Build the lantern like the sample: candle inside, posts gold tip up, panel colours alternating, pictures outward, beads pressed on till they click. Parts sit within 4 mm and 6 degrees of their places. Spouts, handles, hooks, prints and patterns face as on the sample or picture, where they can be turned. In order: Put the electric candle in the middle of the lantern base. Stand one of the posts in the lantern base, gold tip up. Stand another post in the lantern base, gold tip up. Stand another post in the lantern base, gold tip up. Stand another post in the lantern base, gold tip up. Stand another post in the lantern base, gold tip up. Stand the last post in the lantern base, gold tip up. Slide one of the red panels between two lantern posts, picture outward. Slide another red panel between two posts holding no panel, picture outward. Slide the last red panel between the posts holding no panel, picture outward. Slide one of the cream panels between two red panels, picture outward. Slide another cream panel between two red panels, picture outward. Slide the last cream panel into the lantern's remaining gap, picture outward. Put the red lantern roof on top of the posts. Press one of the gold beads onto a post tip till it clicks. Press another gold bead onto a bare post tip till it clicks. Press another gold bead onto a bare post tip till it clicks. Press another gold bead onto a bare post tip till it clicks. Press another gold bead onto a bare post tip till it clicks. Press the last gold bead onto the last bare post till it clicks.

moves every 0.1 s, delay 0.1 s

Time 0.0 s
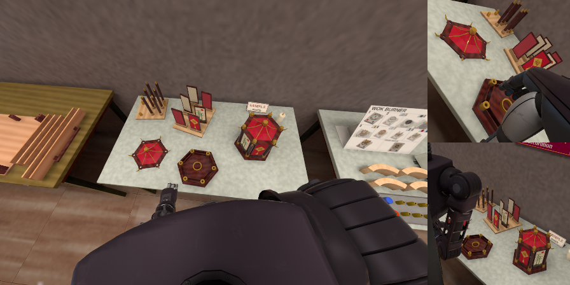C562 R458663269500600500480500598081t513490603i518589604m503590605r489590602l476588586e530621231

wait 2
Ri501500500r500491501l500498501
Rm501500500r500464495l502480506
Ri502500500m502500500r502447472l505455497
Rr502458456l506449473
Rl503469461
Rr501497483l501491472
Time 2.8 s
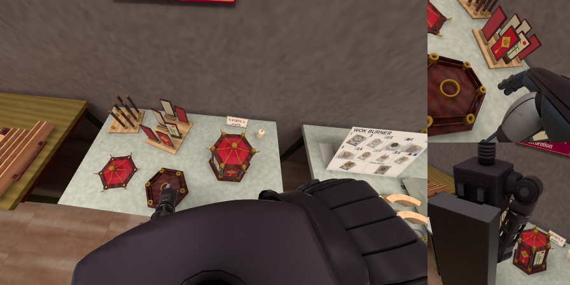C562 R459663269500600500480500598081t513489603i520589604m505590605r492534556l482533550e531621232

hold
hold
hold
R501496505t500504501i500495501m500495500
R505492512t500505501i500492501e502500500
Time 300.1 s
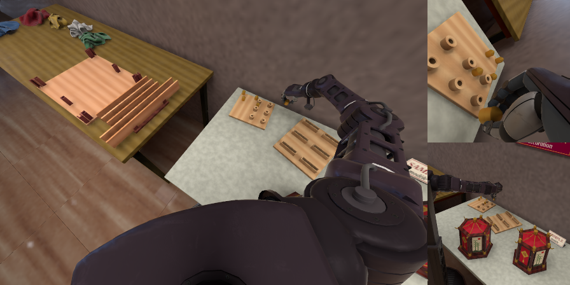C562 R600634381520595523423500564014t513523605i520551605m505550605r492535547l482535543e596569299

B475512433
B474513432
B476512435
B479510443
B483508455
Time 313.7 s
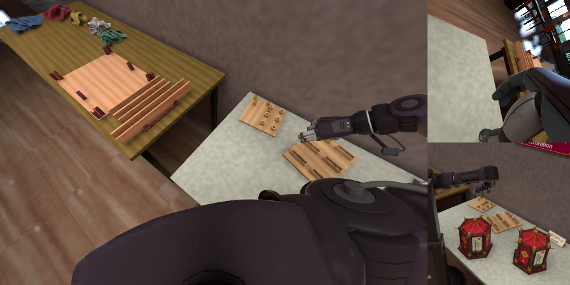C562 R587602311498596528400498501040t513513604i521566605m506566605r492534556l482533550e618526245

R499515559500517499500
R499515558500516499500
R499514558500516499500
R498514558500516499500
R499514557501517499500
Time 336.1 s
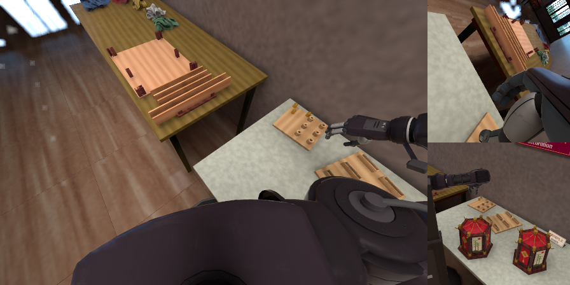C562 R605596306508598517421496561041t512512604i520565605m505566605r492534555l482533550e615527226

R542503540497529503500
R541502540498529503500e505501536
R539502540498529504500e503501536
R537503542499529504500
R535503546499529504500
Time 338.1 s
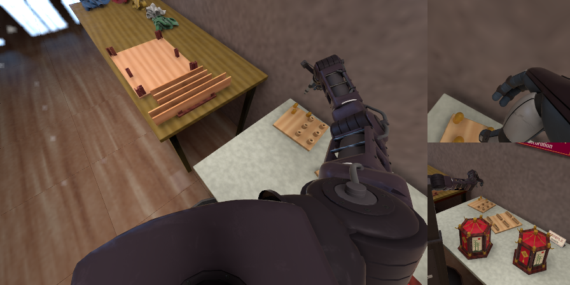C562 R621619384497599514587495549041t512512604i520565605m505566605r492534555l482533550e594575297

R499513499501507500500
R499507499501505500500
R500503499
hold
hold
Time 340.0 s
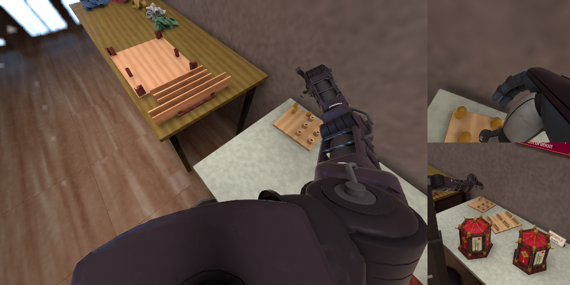C562 R621626383499599517593495538041t512512604i520565605m505566605r492534555l482533550e591576299

R499525499e498523501
R499524499e498522501
R499521499e499521501
R499519499e500520501
R499517499e500520500
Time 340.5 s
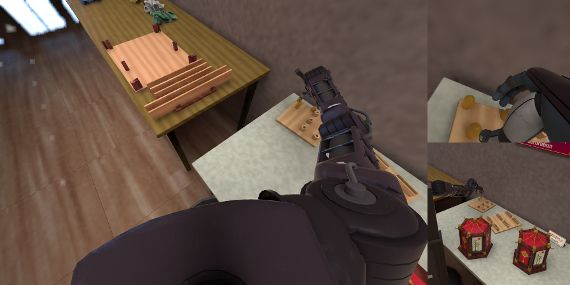C562 R621628383499599517593495538041t512512604i520565605m505566605r492534555l482533550e591577299

R499513499e502518500
Re502511500
R500500499
hold
hold
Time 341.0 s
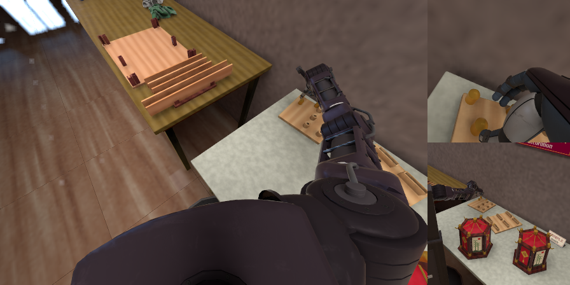C562 R621625383499599517593495538041t512512604i520565605m505566605r492534555l482533550e591577299

hold
R499506499t500505500i500495500m500496500
R498512499
R498517499i500496500m500496500
R498518500t500504500i500496500m500496500
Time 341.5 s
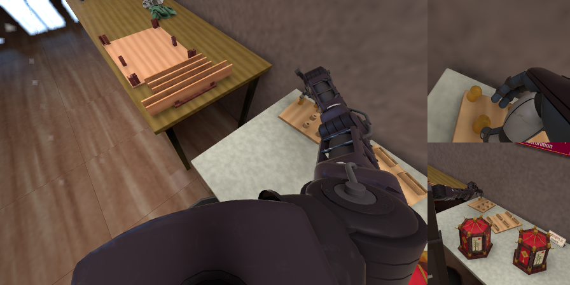C562 R621629383499599517593495538033t512516604i520561605m505563605r492534555l482533550e591578299

R499516500i500496500m500496500
R499512499t500503500i500496500m500496500
R499507499t500503500i500496500m500496500
R500504498499501500500t500503500i500496500m500496500
R499501499t500503500i500496500m500496500
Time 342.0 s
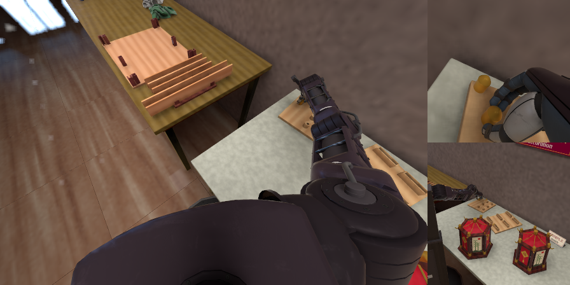C562 R621636383499599517593495538023t512521604i520555605m505556605r492534555l482533550e587580301

R499500499500500500500t500503500i500496500m500496500
Rt500503500i500496500m500496500
Rt500501500i500501500m500496500
Rt500499500i500501500m500495500
Rt501504499i499497499m500499499
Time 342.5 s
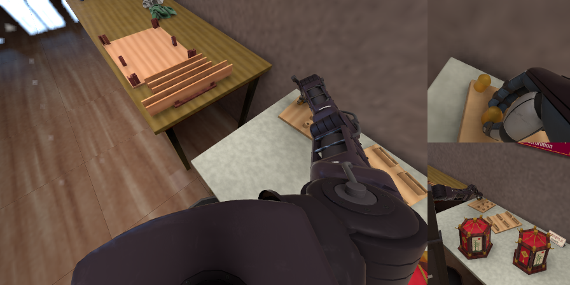C562 R621636383499599516593495537017t512522604i520553605m505551605r492534555l482533550e586580301

Rt501510498i499495499m500498499r500500498l500500498
R499499499t500509498m500499499
Rt500508498m500498499r500500497l501500498
Rt500508498i499495499m500497498l501500498
Rm500496498r500500498
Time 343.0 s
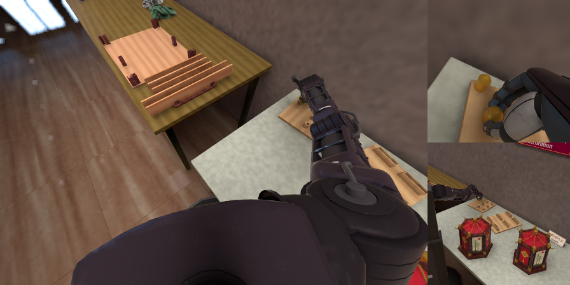C562 R621636383499599516593495537015t512524604i520552605m505552605r492534553l482533548e586580301

R499497499r500500498l500500498
R499491499e500491500
R499482499t501508498r500500498l500500498e500482501
R499474499e501476500
R499471498e502476499
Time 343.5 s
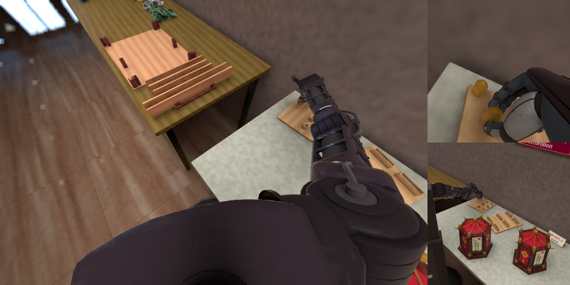C562 R620636383499599516593495537015t512524604i520551606m506552605r492534550l482533545e587581301

R500473498r500501498l500501498e501477499
R500475499e500477500
R499477499e500478501
R499480499e498479501
R499487499r499501499l500501499e496483502
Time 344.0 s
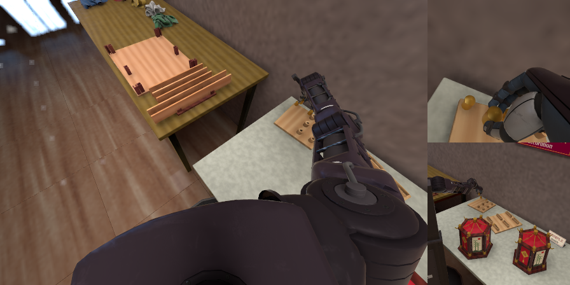C562 R621634383499599516593495537015t512524604i520551606m506552605r492534548l482534543e587581301

hold
hold
R499500499
hold
hold
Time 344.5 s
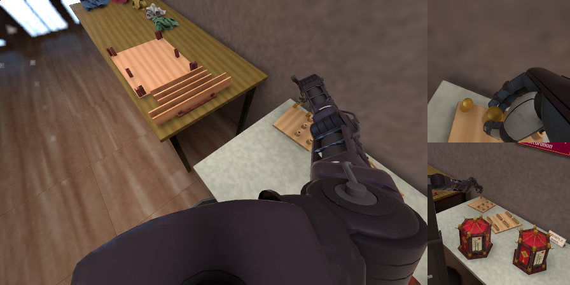C562 R621636383499599516593495537015t512524604i520551606m506552605r491535547l482535542e586580301

B500500499
B498502492
B495505481
B492507468
B490510456
B487513445
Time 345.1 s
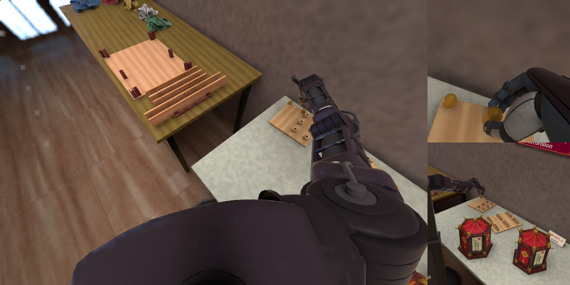C562 R620636383499599516593495537015t512524604i520551606m506552605r491535547l482535542e587580300

B485515436
B484516431
B483517427
B483518425
B483518424
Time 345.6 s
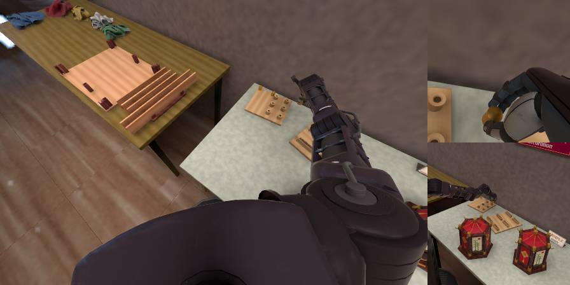C562 R620636383499599516593495537015t512524604i520551606m506552605r491535547l482535542e586580301

B484517427
B484516432
B486514440
B488512449
B491509459
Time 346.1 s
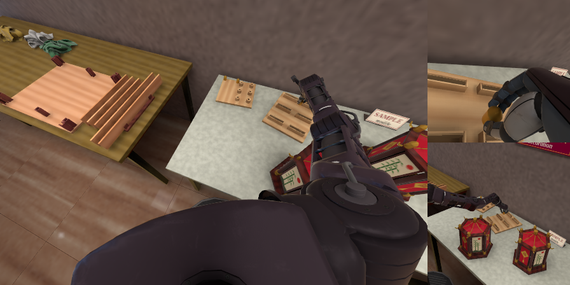C562 R620636383499599516593495537015t512524604i520551606m506552605r491535547l482535542e586580302

B493507471
B496504484
hold
R499499500t502508498i500495498m499497499r500501500
hold
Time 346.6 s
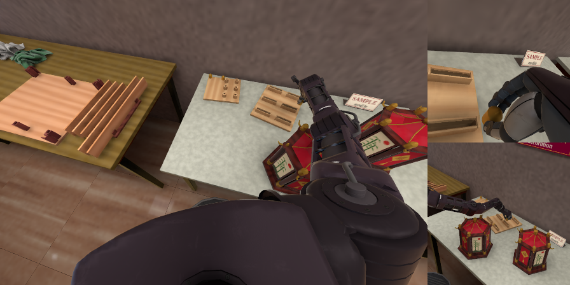C562 R621636384499599516593495537015t512524604i520551606m506552605r491535547l482535542e587580302

hold
hold
R499492498500497500500
R499485498500493500500
R500474497500489500500
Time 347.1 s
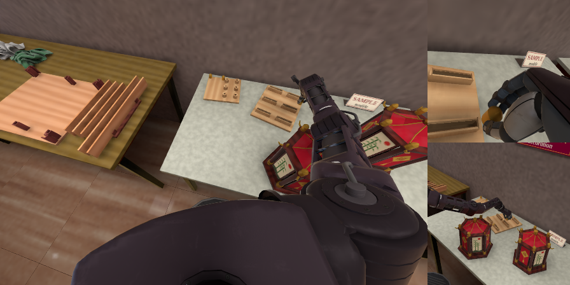C562 R620635383498599516592495539015t513524604i521551605m505551605r491536547l482535542e587580301

R501466496500485500500
R501460494500482500500
R502458491500481500500t501510498i499495498m500496499
R503459487501480500500t501511497i498494498
R505462483501480501500
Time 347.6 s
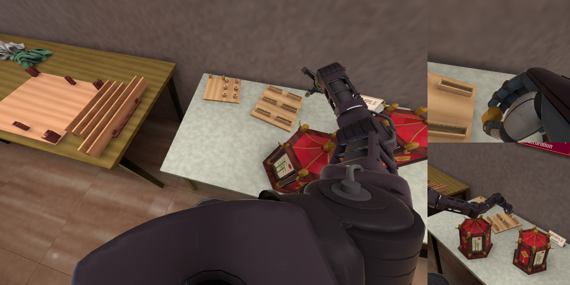C562 R621619381495599515579495561014t513524604i521551605m505551605r491536547l482535542e600574292

R507467476500481501500t502512497i499493498m500495498
R509472471500481500500
R510481465500480500500
R510487462500480501500
R508492460500480501500
